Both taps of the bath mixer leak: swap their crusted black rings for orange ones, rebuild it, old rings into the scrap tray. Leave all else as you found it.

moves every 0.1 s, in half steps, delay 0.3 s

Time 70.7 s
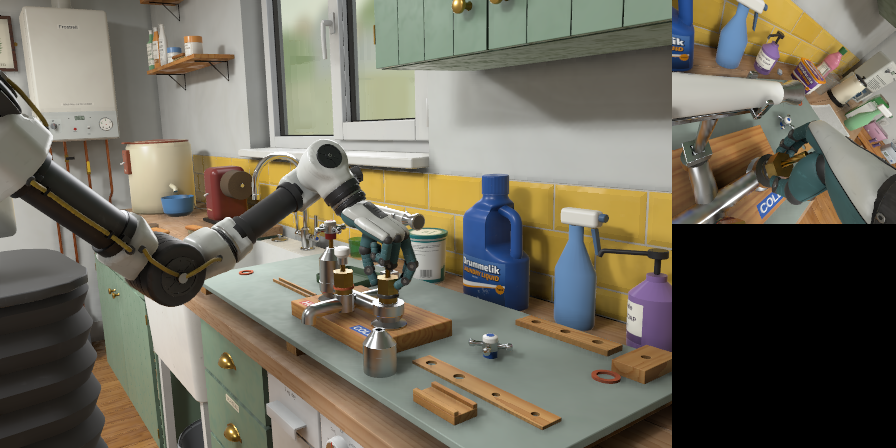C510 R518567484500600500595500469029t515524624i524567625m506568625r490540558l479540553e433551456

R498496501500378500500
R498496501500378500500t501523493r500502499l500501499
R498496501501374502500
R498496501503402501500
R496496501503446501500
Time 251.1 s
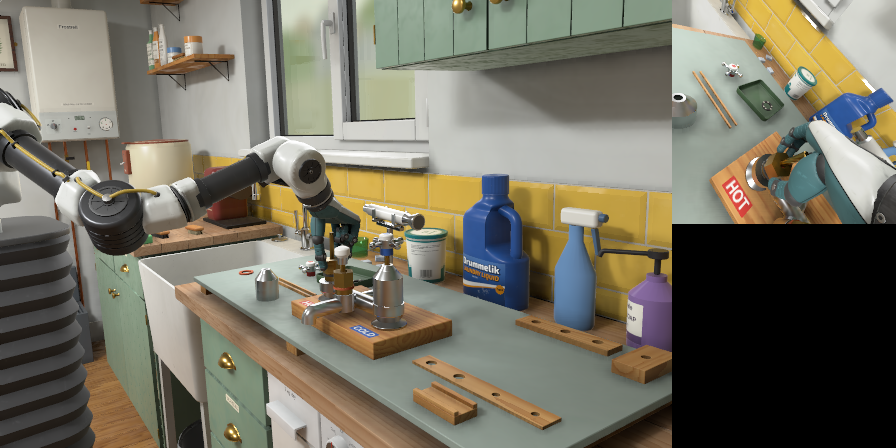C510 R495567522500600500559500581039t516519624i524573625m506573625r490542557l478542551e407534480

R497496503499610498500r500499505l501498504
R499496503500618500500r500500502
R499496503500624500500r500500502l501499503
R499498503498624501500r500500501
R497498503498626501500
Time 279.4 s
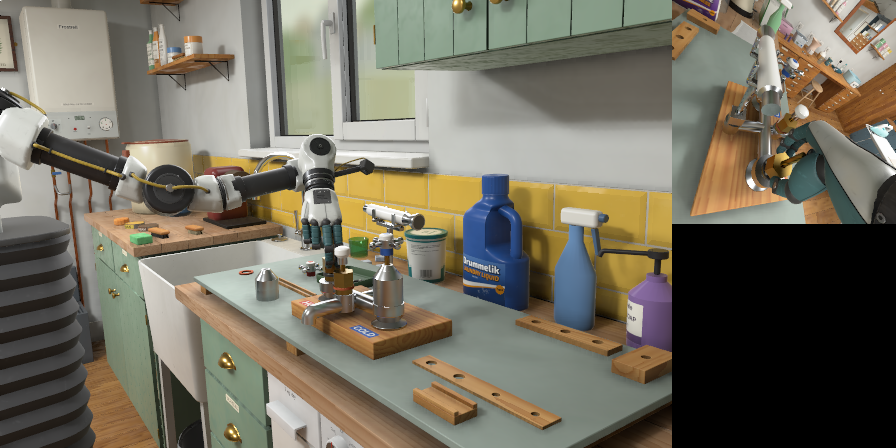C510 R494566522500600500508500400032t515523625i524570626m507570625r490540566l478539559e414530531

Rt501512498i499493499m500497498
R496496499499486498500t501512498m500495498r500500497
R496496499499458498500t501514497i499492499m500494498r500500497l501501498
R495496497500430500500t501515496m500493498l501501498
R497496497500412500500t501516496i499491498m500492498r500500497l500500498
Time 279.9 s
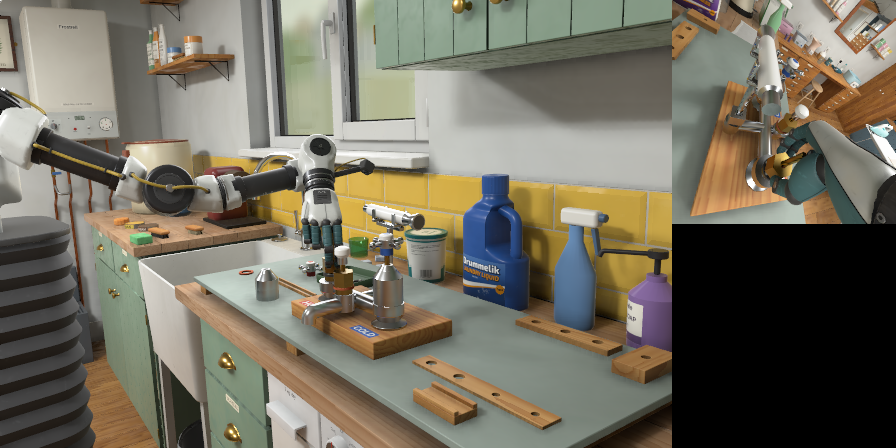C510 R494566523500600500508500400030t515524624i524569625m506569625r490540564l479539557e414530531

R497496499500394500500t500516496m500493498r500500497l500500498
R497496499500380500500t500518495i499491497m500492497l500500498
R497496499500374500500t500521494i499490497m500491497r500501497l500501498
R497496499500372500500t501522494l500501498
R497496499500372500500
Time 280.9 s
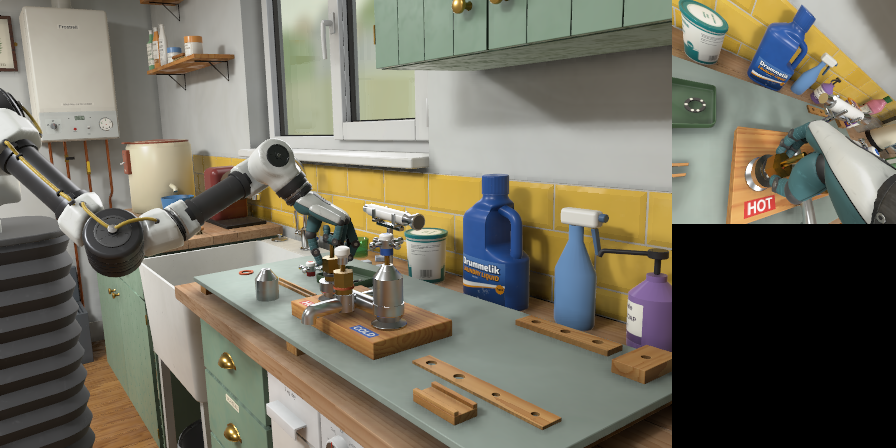C510 R494566522500600499599500511028t516525624i524568625m507568625r490541557l478541551e402546488

R498496501503420501500
R498496501502454499500
R498496501502482499500
hold
R498496501500500500500t500519495m499492497
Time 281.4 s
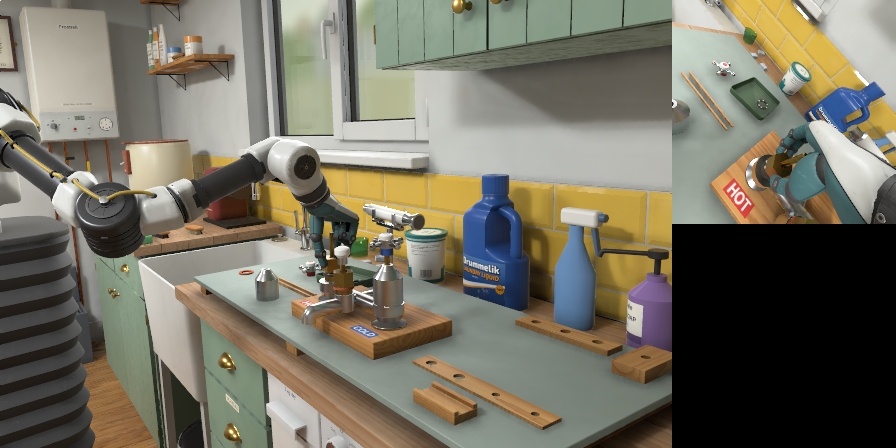C510 R494566522500600500559500581028t515525624i524568625m507568625r490543556l478542551e407534480

Rt500514496i498493498m499494498
hold
Rt500512497i499494498m500495498
R498496501500502500500t500505499i500498499m500498499
R498496501500504500500t500499500i501501500m500501500
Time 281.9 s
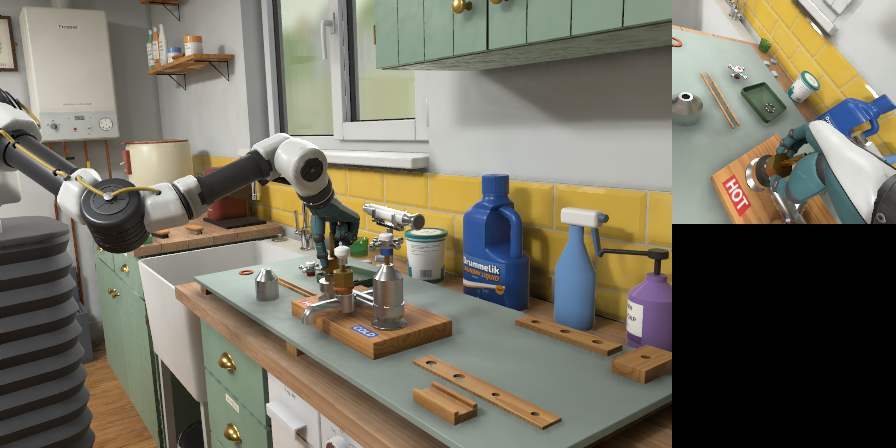C510 R494566522500600500552500585028t515525624i524568625m506568625r490543556l478542551e408534480

R498496501500506500500t500497500i500503500m500503500
R498496501500510500500t500496500i500505500m500505500
R498496501500536500500t500495500i499506500m500506500r500500503l500499501
R496496499500566500500r500498506l501498505
R494496502500590500500t500498500r500496505l500499504
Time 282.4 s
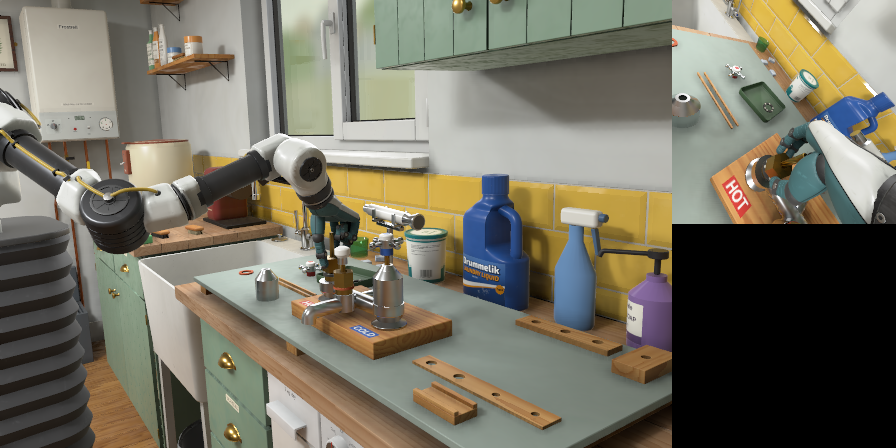C510 R494566522500600500555500584034t515522624i524571625m506570625r490543556l478542551e408534480

R494496502499600498500r500498505l501498504
R497498503500608500500r500501503l501498503
R499498503500616500500r500501503l501499503
R499496503500620500500r500500502
R499498503498624501500
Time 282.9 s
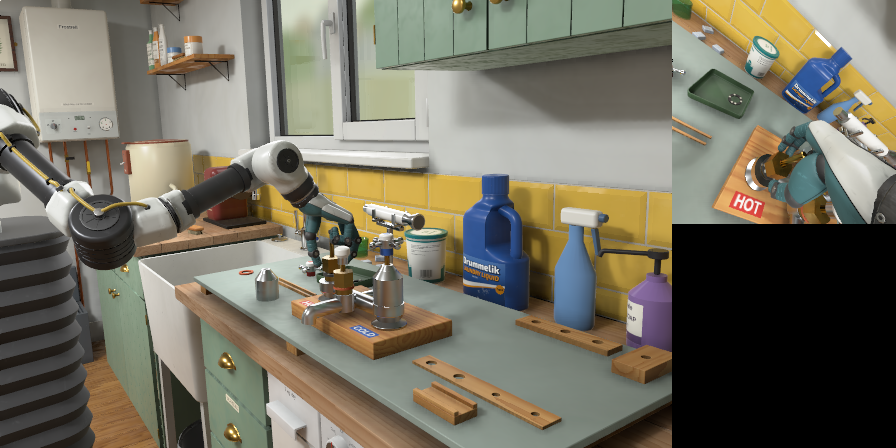C510 R494566522500600500593500537043t515518624i524576625m506576625r490540562l479539556e402540479

R497498503498626501500r500499501l500500501
R497498503498628501500l500500501
R497496503498624501500
R496496501499612503500r500500501
R494496502499600503500
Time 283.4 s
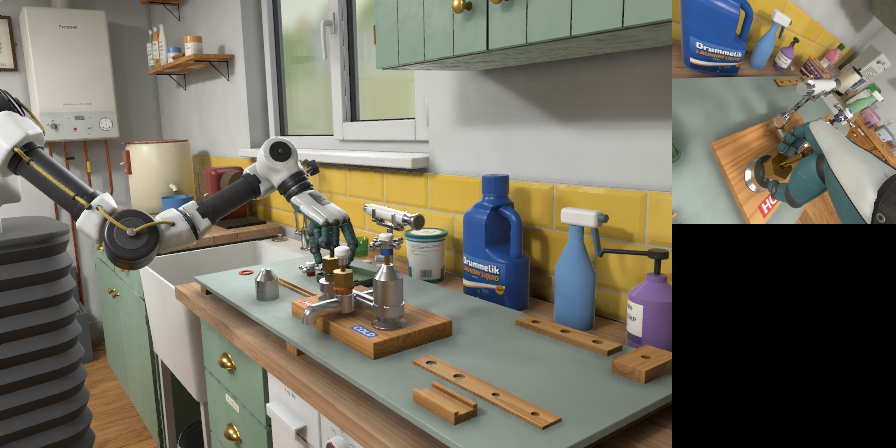C510 R494566522501600501582500442043t515518624i524576625m506576625r490540565l479539559e403549506

R494496500498582501500
R494494502498552501500
hold
hold
R496496499
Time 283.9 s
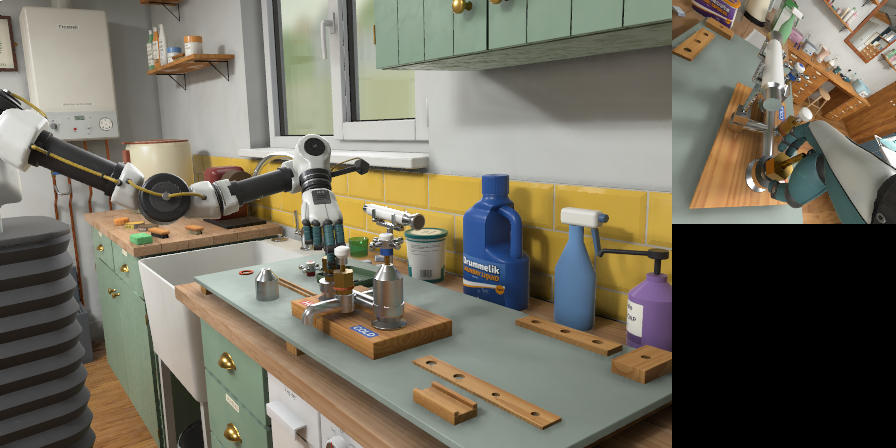C510 R494566522500600500512500401043t515518624i524576625m506576625r490540566l479539559e412534529

hold
hold
Rt500507500i500494500m500493500
Rt500502500i500500501m500499500
Rt501510499i500496500m500496499r500500498l500501499
Rt500504500i500496500m500496500r499500500l500500501
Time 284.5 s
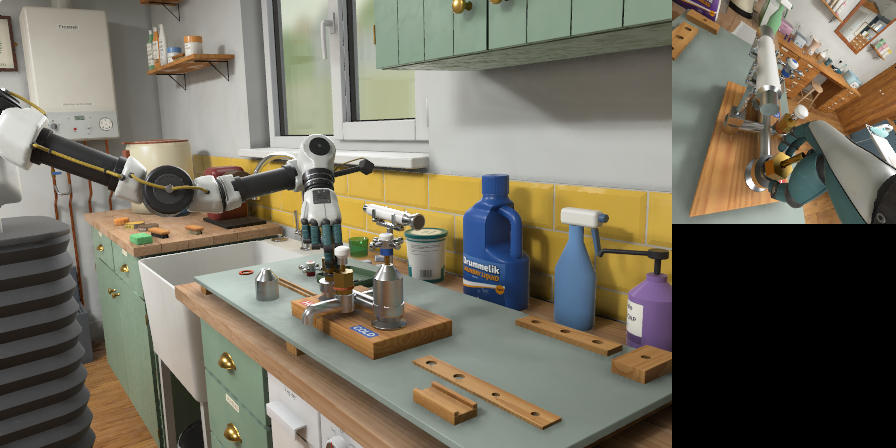C510 R494566522500600500508500400043t515518624i524576625m506576625r490540566l479539559e414530531

Ri500495500m500496500r499500500l500500501
Rt500497500i500496500m500502500r500500501
Rt500503500i500499500m500499500
Rt501512498i499496499m500495499r500500498l501500498
Rt502521495i499491498m500490498r500500497
Rt502522493i499489497m500489496l501501497
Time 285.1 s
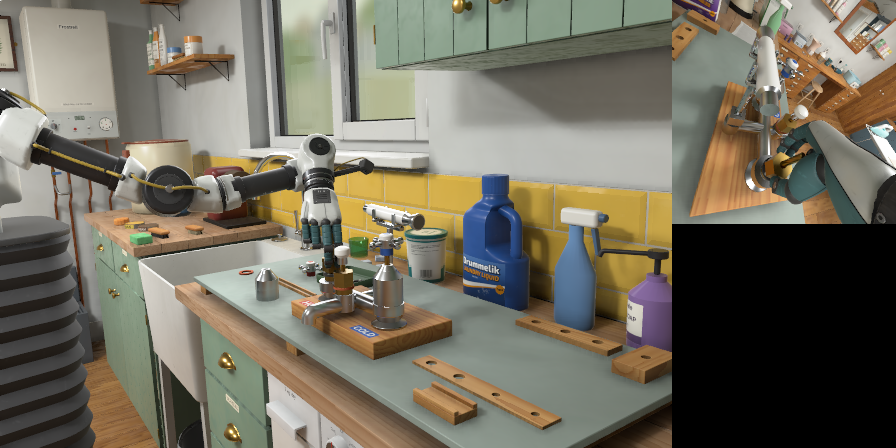C510 R494566522500600500508500400033t515523624i524569625m506572625r490540566l478539560e414530531

R496496499500494500500t502523493i499488497m500488496r500500497l501500497
R497496499500466500500r500500497l501500497
R497496499500438500500r500500497l500500498
R497496499499414498500r500500497l500500498
R497496499500400500500
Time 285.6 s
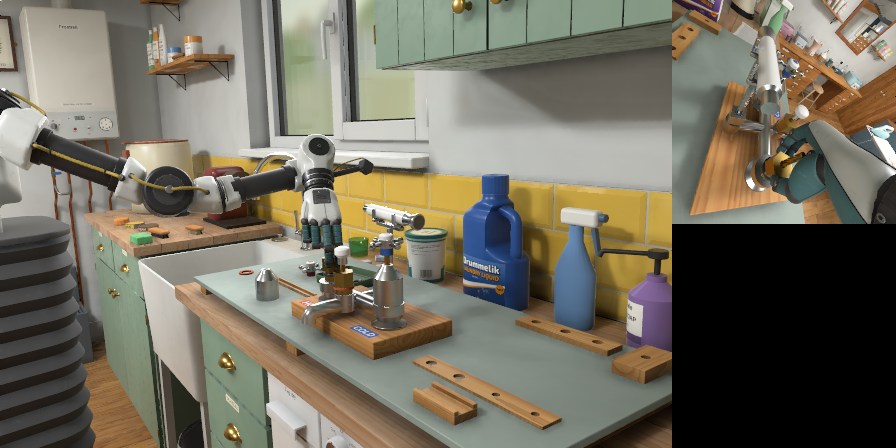C510 R494566522500600500511500401028t515526624i524569625m506570625r490540562l479539556e413531531

R497496499500390500500r500501497l500501498
R497496499500386500500
R498496501502384499500
R498496501502384499500r500501498l500501498
R496496501502384499500
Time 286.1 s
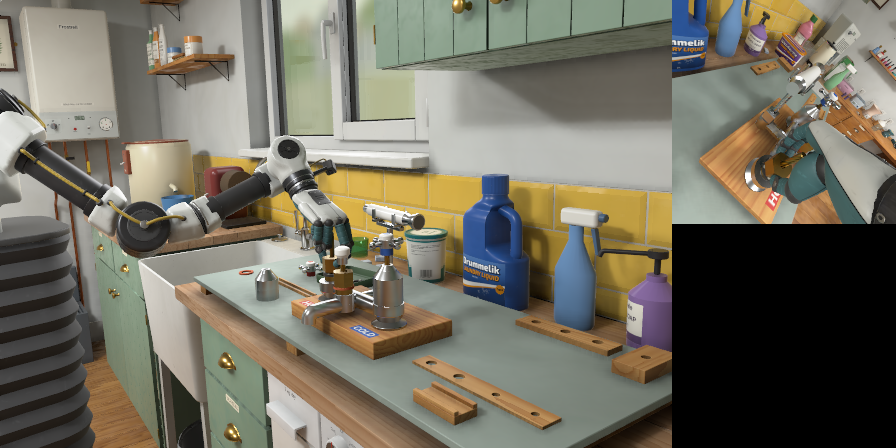C510 R494566522500600500576500435028t516525624i524568625m506569625r490540558l478540553e405546516

R496496501500384500500
R496496501500388500500r500502499l500501500
R496496501502392499500
R498496501503406501500
R498492501503440501500
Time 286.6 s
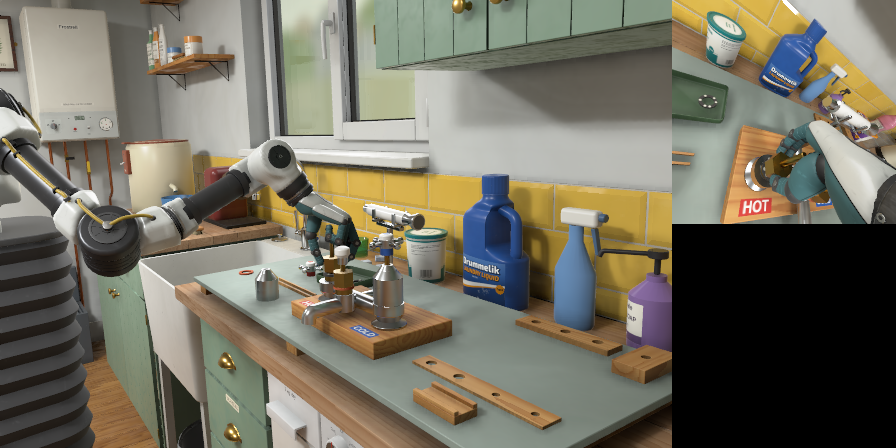C510 R494566522500600499597500524028t516525624i524568625m506569625r490542556l478541551e402545486

R498488501
R496486501
R496486499
hold
hold
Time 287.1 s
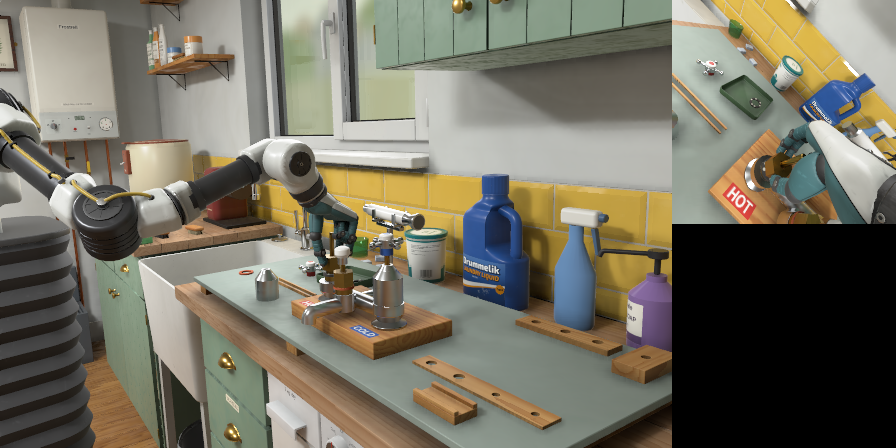C510 R494565522500600500571500570028t515525624i524568625m506569625r490543556l478542551e405536478

hold
R498494501500504500500
R498494501500508500500
R496494501500518500500
R496494501500526500500
R496494501500534500500
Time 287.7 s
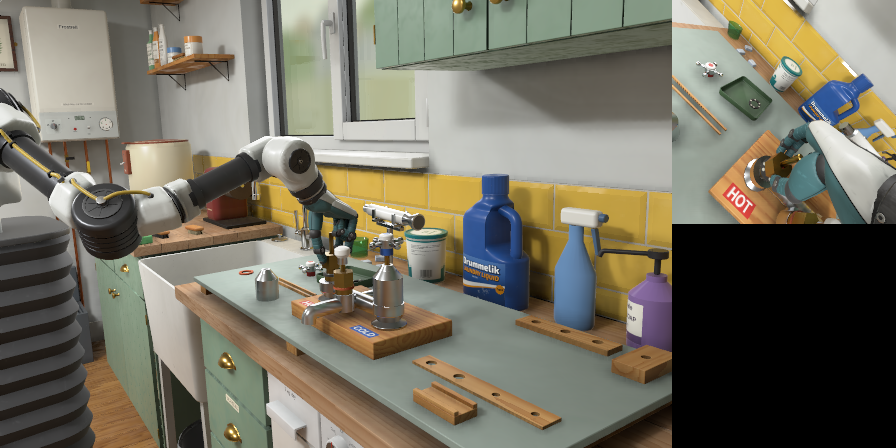C510 R494564522500600500572500569028t515525624i524568625m506569625r490543556l478542551e405535477

R498492501500538500500
R496494501500542500500
R496492501499544498500
R496494501499544498500
R498492501500542500500
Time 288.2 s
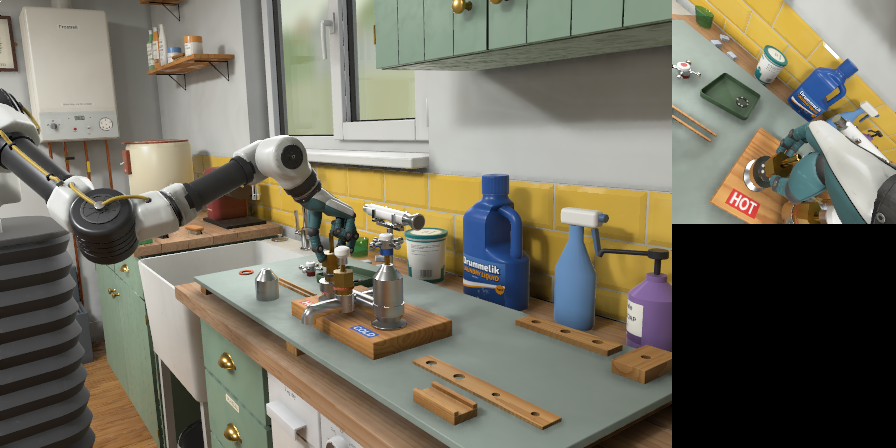C510 R494564522500600500585500552028t515526624i524568625m506569625r490543556l478542551e404538478

R498492501500542500500
R498492501500542500500
R496494501498542501500
R496492501498542501500
R496494501500542500500
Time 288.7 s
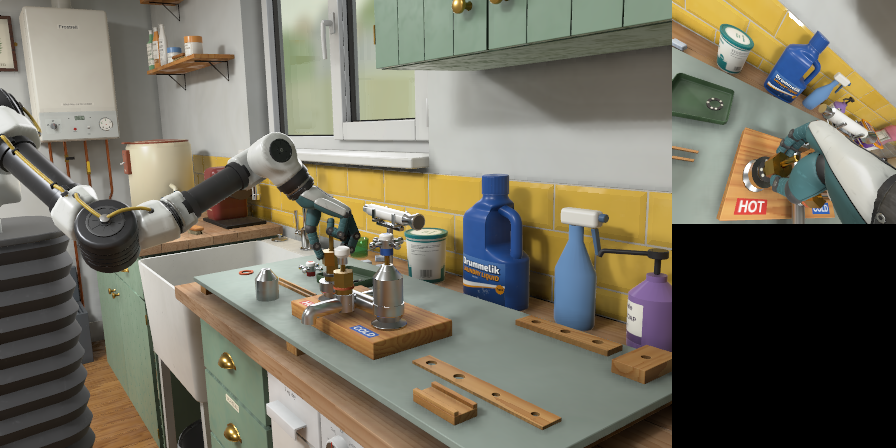C510 R494563522500600501598500519028t515525624i524568625m506569625r490543556l478542551e402543484

R499494503500542500500
R498494501500542500500
R496490501497540499500
R496478501497532499500
R496464501500522500500
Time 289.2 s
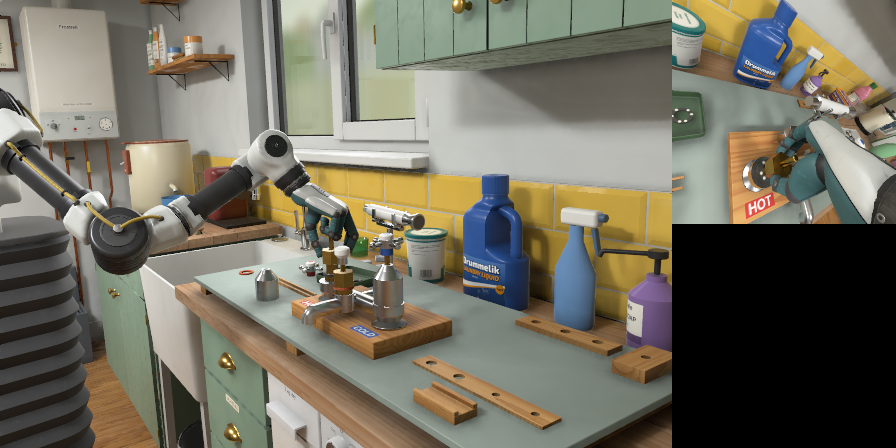C510 R494562522500600501599500484028t515525624i524568625m506569625r490543556l478542551e403547495

R498442501500512500500
R496426499
R492416502498498501500
R482424510500494500500
R457466531500490500500
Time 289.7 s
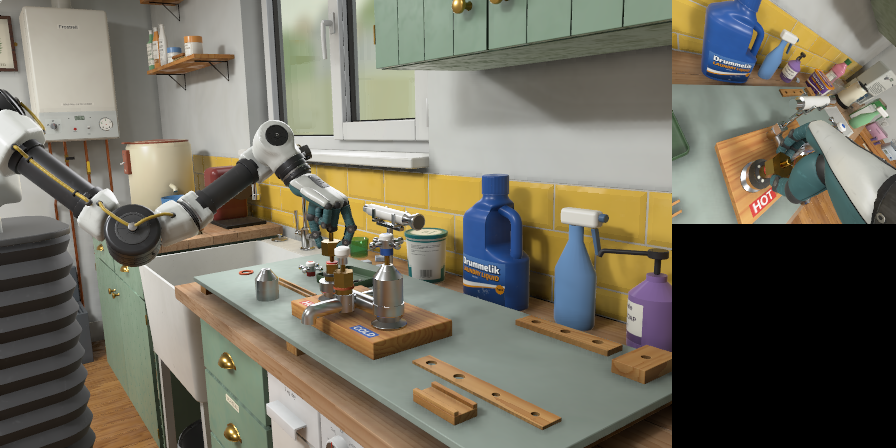C510 R494557522500600500592500461028t515525624i524568625m506569625r490543556l478542551e405546504

R428512551500488500500
R409546563500484500500
R409554563500484500500
R421566555500484500500
R435584544501484502500
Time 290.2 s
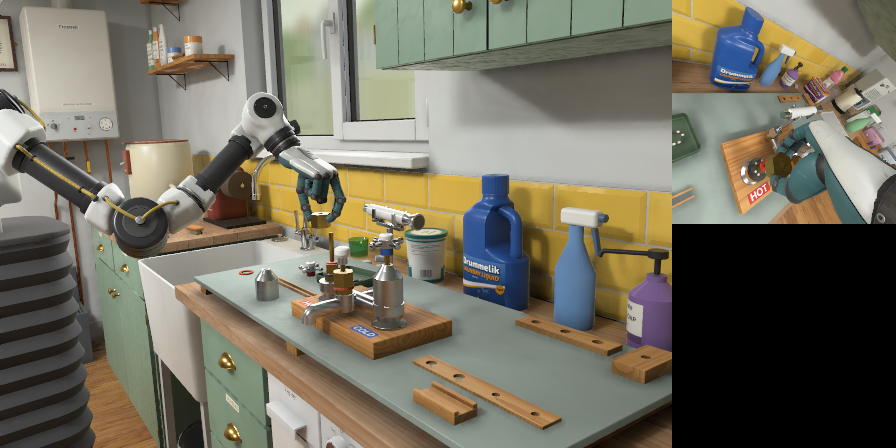C510 R488546527500600500594500466028t515525624i524568625m506569625r490543556l478542551e406545507

R461598528501484502500
R481608513501484502500
R493604504500486500500
R496592499500488500500
R496572501
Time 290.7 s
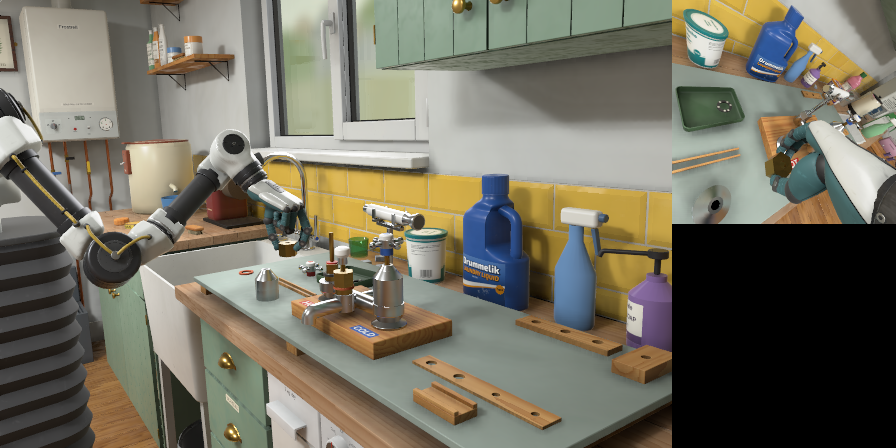C510 R471564539500600500598500478028t515525624i524568625m506569625r490543556l478542551e390560509

R498556501
R499536503
R498524501
R498508501
hold
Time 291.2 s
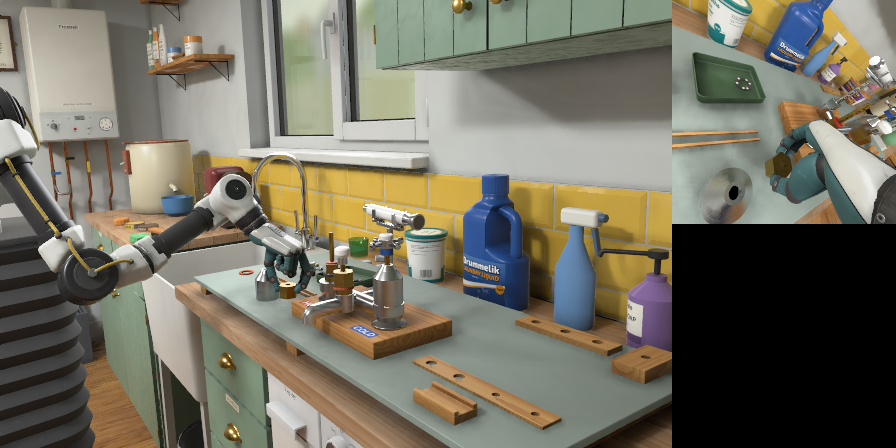C510 R470585540499600500599500486028t515526624i524568625m506569625r490543556l478542551e381565504

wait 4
R498498501
hold
hold
Rt500512497i500495499m499494498
R498498501500498500500t500499500i500499500m500499500
Rt500498500i500502500m500502500
Rt500496500i500504500m500504500
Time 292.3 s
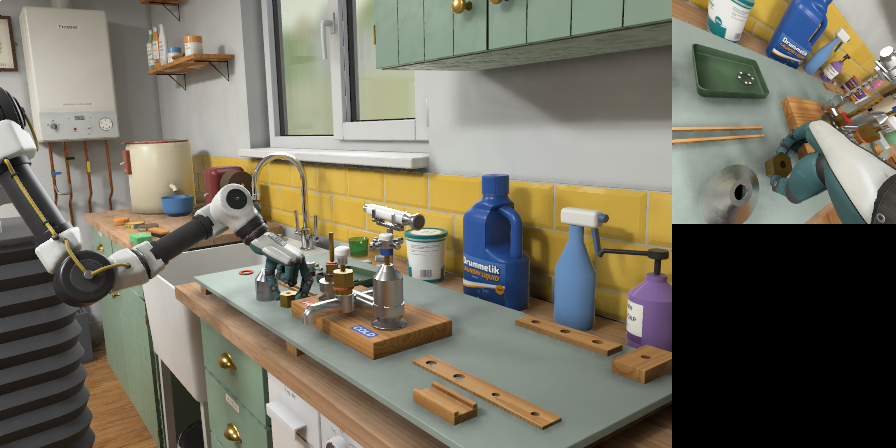C510 R470589540500600500599500486028t515525624i524568625m506569625r490543556l478542551e380566504

Rt500491500i500511500m500511500r500499502l500499501
R498496501t500490500r500496503l501498505
R498486501t500494500i500506500m500505500r500499505l500499503
R498470501499502498500r500499503l501499505
R499444503499504498500r499501505l501499504
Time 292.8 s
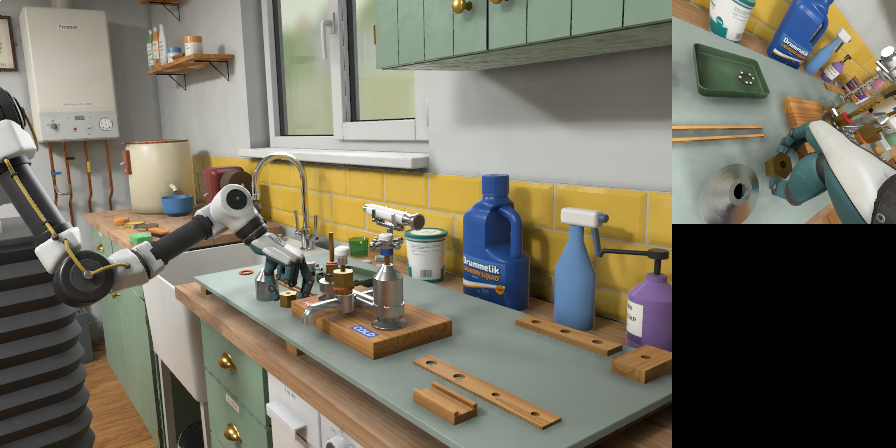C510 R470589539500600500599500487039t515520624i524573625m506575625r490543556l478542551e380566504

R499422503500506500500
R499396503500508500500r500501503l500499502
R498382501500512500500r500500502l500500501
R500374500500514500500l500500501
R503374497500516500500
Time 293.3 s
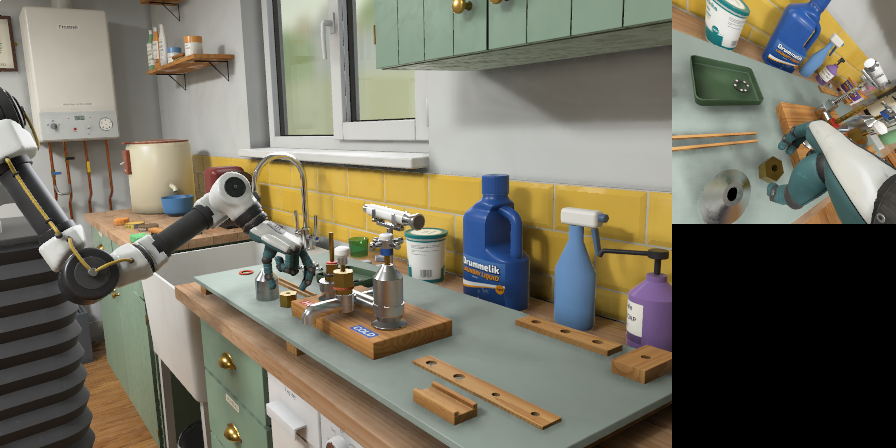C510 R470580539500600500599500485051t515514624i524579625m506580625r490541563l479539558e383564505

R517386486500514500500r500499501
R536404474500514500500
R563444454500514500500
R583482439500514500500
R585506437500514500500
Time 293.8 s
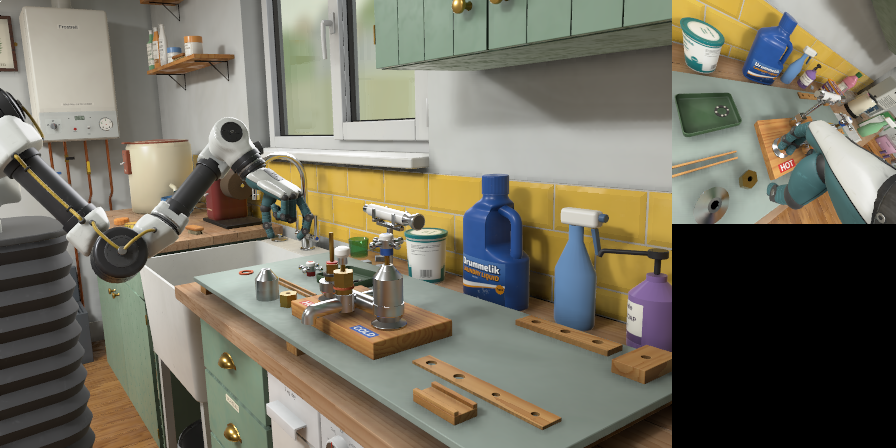C510 R472553539501600500597499474051t515514624i524579625m506580625r490541565l478539559e396556512

R576510442500512500500
R554506459499508498500
R534502474499506498500
hold
R501498497
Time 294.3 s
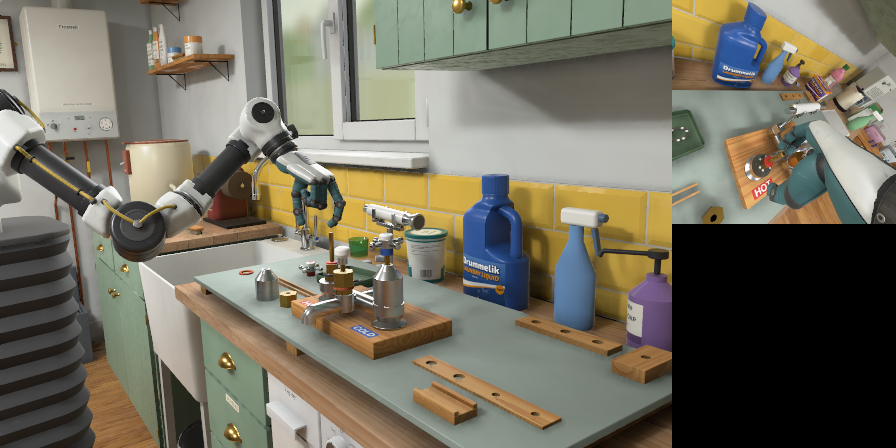C510 R490548526499600500593501463051t515514624i524579625m506580625r490540566l478539560e407545507

R498496501
hold
hold
hold
hold
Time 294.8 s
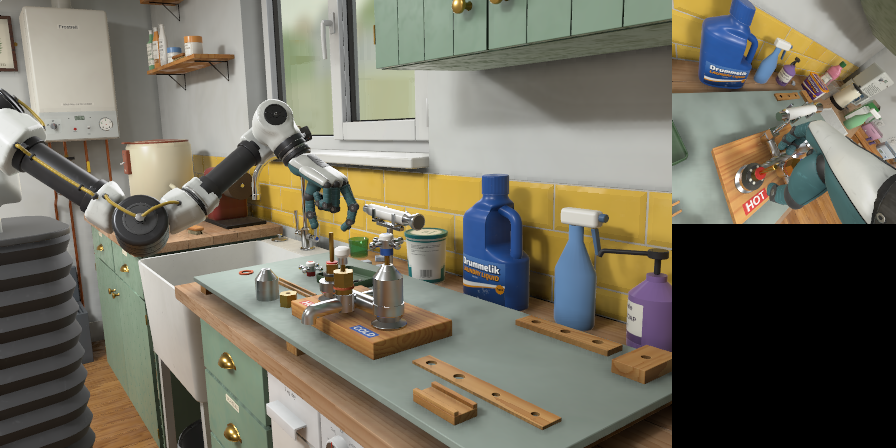C510 R494548522500600500592500461051t515514624i524579625m506580625r490540566l478539560e408543506

hold
hold
hold
R494496502
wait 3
R498504501
R498516501
R497538499
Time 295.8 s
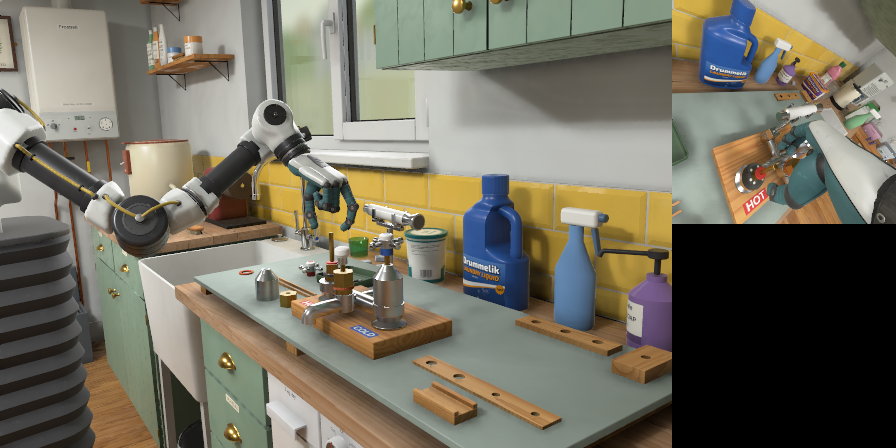C510 R494548522500600500592500461051t515514624i524579625m506580625r490540566l478539560e408543506

R496554499
R496568499
R496572501
R496568501
R496556501
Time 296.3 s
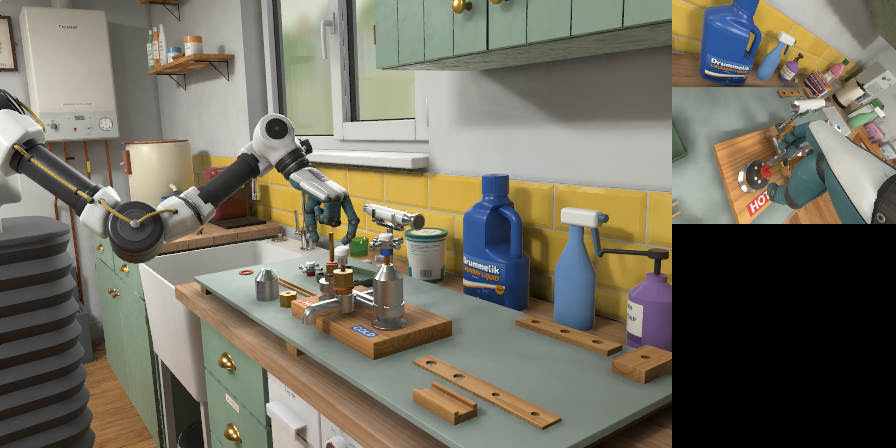C510 R494557522500600500592500461051t515514624i524579625m506580625r490540566l478539560e406545505

R496538501
R498522501
hold
R497500499
hold
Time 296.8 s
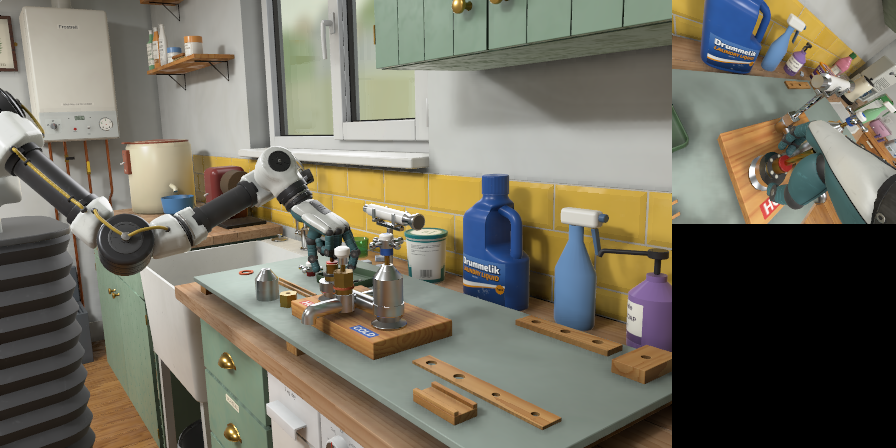C510 R494571522500600500592500461051t515514624i524579625m506580625r490540566l478539560e401551503

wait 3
Rt500505500i500495500m500495500
hold
Rt500505500i500495500m500495500
Rt500504500i500495500m500495500
Rt500504500i500495500m500495500
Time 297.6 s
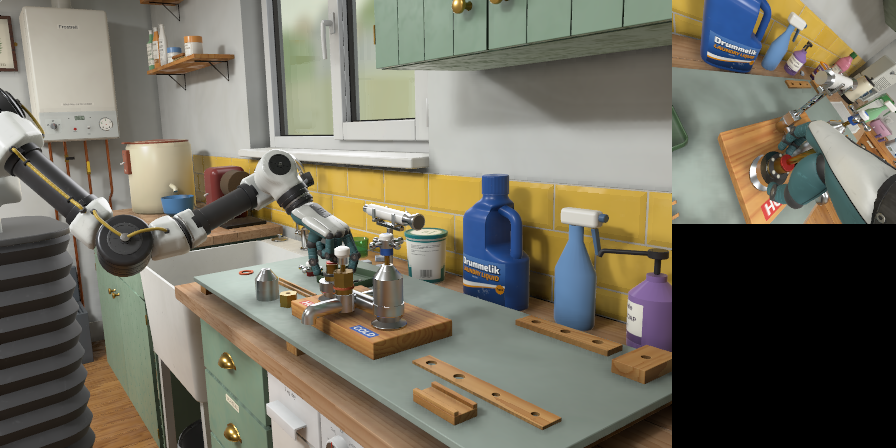C510 R494572522500600500592500461046t515516624i524577625m506577625r490540566l478539560e401551503

Rt500504500i500495500m500495500
Rt500504500i500495500m500495500
Rt500504500i500494500m500495500
Rt500502500i499499500m500499500
Rt500507499i499498499m500498499r500500499l501500499
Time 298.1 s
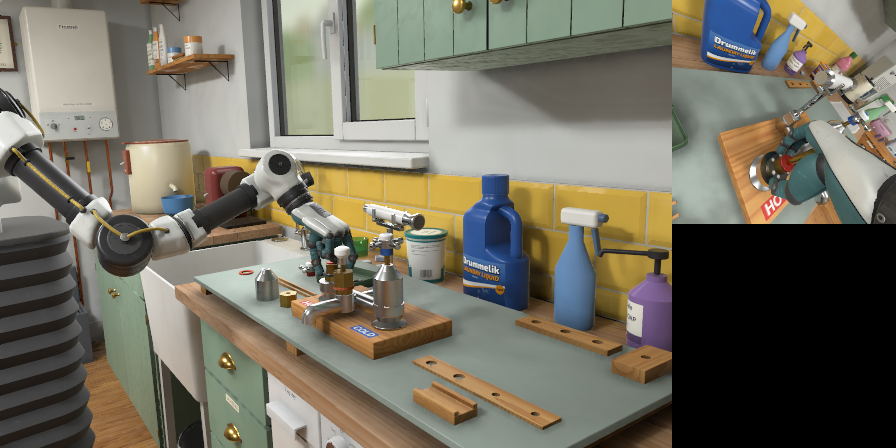C510 R494572522500600500592500461033t515522625i524570626m506570625r490540566l478539560e401551503

Rt501511497i499496498m500496498r500500497l501500497
Rt501513497i499494498m500495498
R496494501i499493499m500494498r500500497l501500497
R496484501r500500497l501500498
R496470501l501500498
R498448501r500500497l500500498
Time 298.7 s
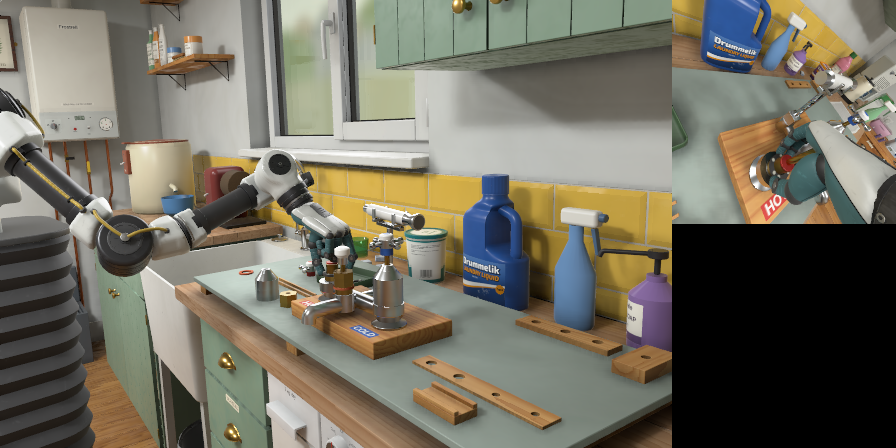C510 R494572522500600500592500461030t515524624i524568625m506569625r490540563l479539557e401551503

R497430499
R496416499r500501497l500500498
R496414501500498500500
R496414506500496500500
R489424512500492500500m500494498r500501498l500501499
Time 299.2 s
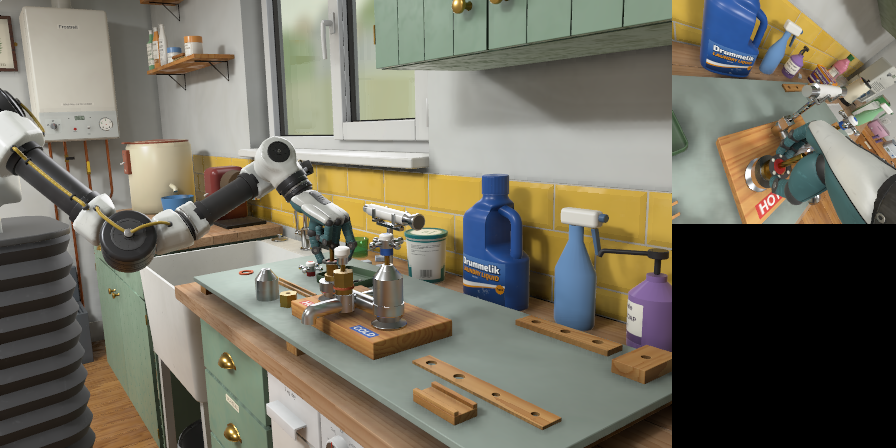C510 R494564522500600500592500461030t515523624i524568626m506568625r490540559l479539554e403549504

R467458540500482500500
R448498572500474500500
R441534597498468501500r499502499l500501499
R451544607500466500500
R471552610500466500500
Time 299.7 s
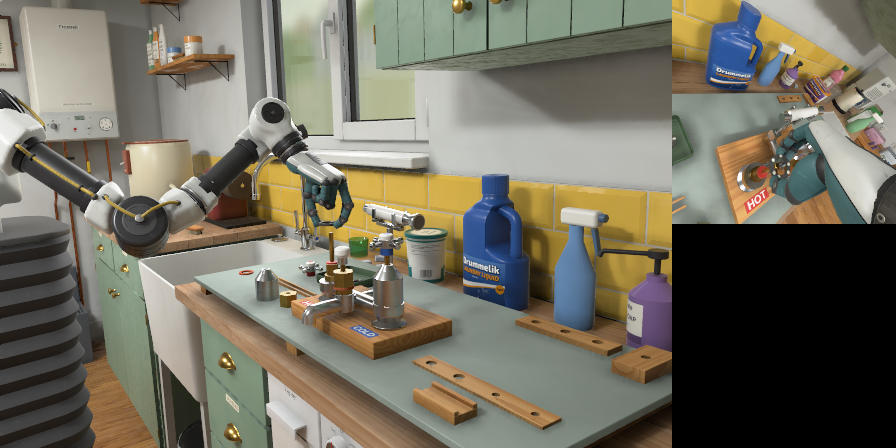C510 R493547525500600500594500466030t515523624i524568626m506568625r490541557l479540552e408543506

R491552608500466500500
R510554608500466500500
R526554605502466499500
R544552597502466499500
R560546588502468499500
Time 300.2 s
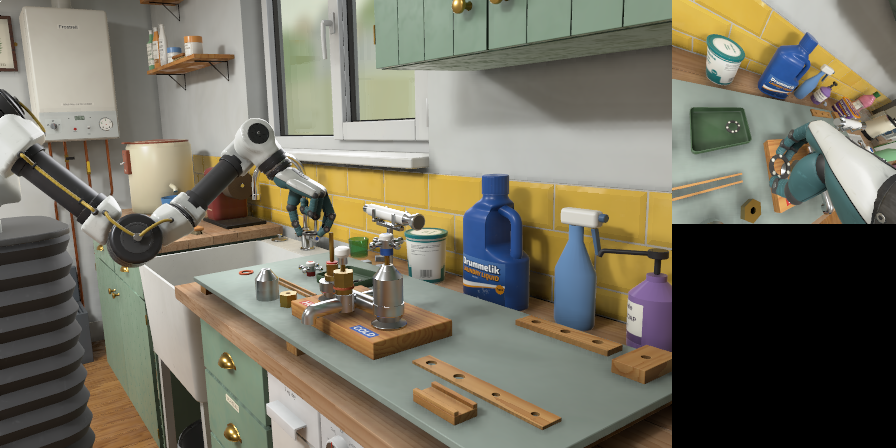C510 R484558549500600500600500493030t515523624i524568626m506568625r490543556l478541551e399552521

R568538574501470497500
R565532559501474497500
R548522539499480498500
R531512524502488499500
R514502510
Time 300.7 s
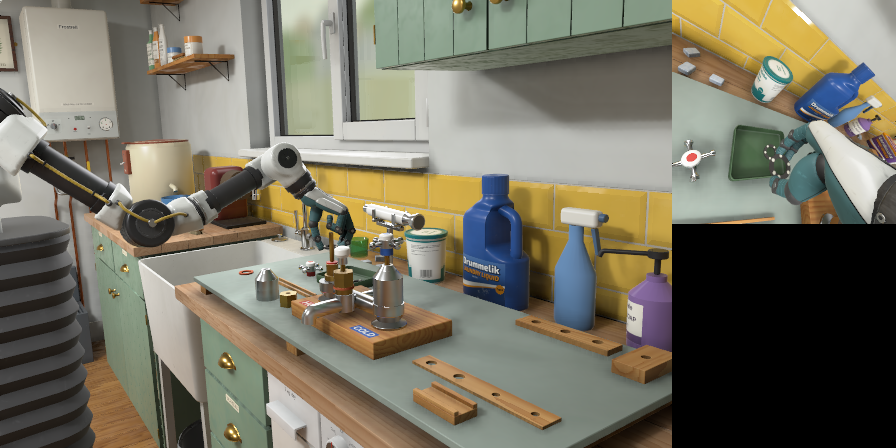C510 R495570572499600500598501520030t515523624i524568626m506568625r490543556l478541551e401545536

R505498503501498497500
hold
hold
hold
R487496506
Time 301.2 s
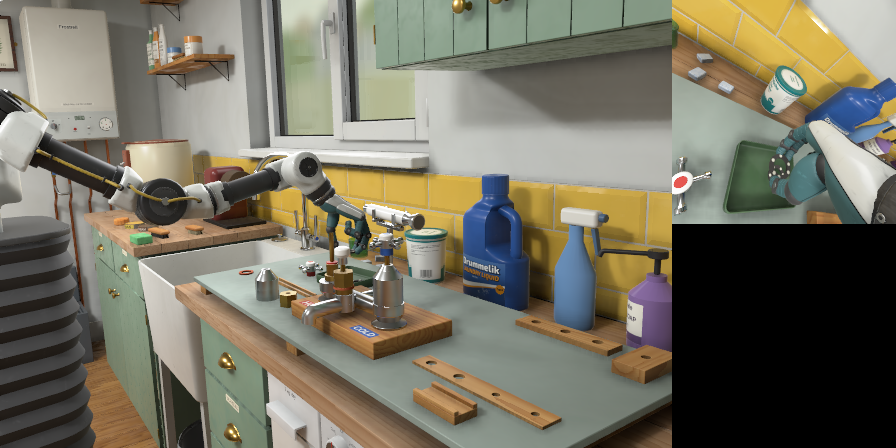C510 R503574578500600500595500530030t515523624i524568626m506568625r490543556l478541551e406537541

R479500513500502500500
R475522519
R480548515
R486566509t499512497i500494498l500501500
R492562502
